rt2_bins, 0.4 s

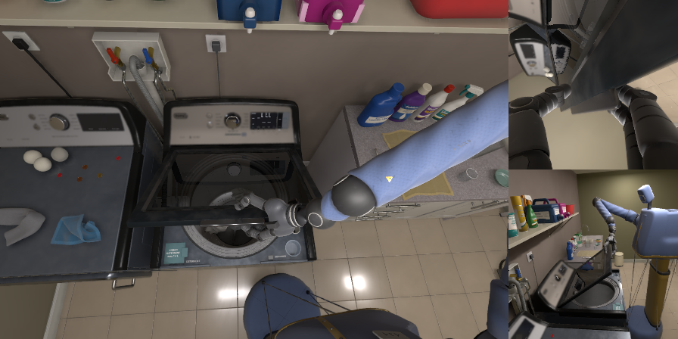R 479 224 1309, 17 65 -74, -82 -32 -48, 43, tips 0 -49 176, 15 17 178, -15 15 177. Camera 333 260 2060, 39 -10 -92, -14 -99 5

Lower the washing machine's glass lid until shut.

0 84 130 63 134 99 161 219 128 134 128 128 121 128 128 121 128
